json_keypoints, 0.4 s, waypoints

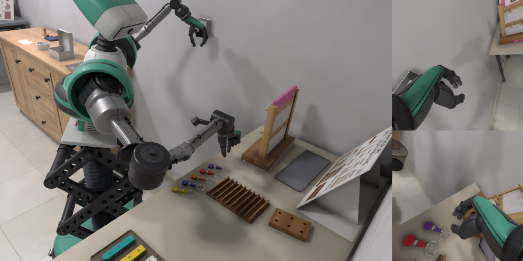R 486 -150 71, 11 -4 -99, 45 89 1, 19, tips 15 30 124, 24 64 125, 6 64 125, -10 41 66, -21 39 59. L 445 424 331, 6 -2 -100, -100 5 -6, 21, tips 15 -29 124, 24 -65 125, 7 -65 125, -10 -40 66, -22 -39 59. Base. Camera 192 -1067 738, 16 84 -52, 99 -14 6
{"right": {"points": [472.4, -144.7, 190.3, 476.7, -167.6, 70.9, 494.3, -132.5, 71.3], "thumb": [15.0, 29.7, 124.0], "index": [24.0, 64.2, 125.5], "middle": [6.3, 63.7, 124.8], "ring": [-10.0, 40.7, 65.5], "little": [-21.2, 39.2, 59.5]}, "left": {"points": [437.3, 426.6, 450.7, 424.5, 424.7, 329.6, 465.5, 422.7, 332.3], "thumb": [15.1, -28.9, 124.2], "index": [23.7, -65.0, 125.3], "middle": [6.7, -65.0, 125.1], "ring": [-10.1, -40.4, 66.2], "little": [-21.6, -39.5, 59.2]}, "base": [0.0, 0.0, 0.000]}

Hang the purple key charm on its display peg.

{"right": {"points": [474.8, -180.5, 164.9, 452.2, -186.7, 45.5, 468.2, -150.7, 47.2], "thumb": [15.0, 29.5, 124.1], "middle": [6.3, 62.9, 124.8], "ring": [-9.9, 40.3, 65.1], "little": [-21.7, 39.5, 59.4]}, "left": {"points": [437.5, 426.5, 450.7, 424.8, 424.7, 329.6, 465.4, 422.7, 332.2], "thumb": [15.3, -29.0, 124.3], "index": [23.3, -64.6, 125.3], "middle": [6.7, -64.5, 125.0], "ring": [-10.1, -40.5, 65.7], "little": [-21.5, -39.5, 59.0]}}
